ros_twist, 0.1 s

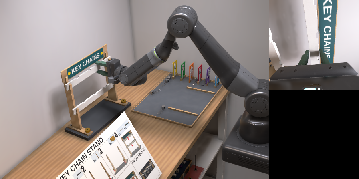R 815 41 259, 100 -8 -2, 2 0 100, 37. Base. Camera -242 1352 1107, 47 -72 -51, -86 -51 -8

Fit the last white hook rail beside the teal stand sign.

twist: {linear: {x: 0.000, y: 0.000, z: 0.000}, angular: {x: 0.00, y: 0.00, z: 0.00}}
gripper: {position: 0.041}
cmd_vel: {linear: {x: 0.000, y: 0.000}, angular: {z: 0.00}}
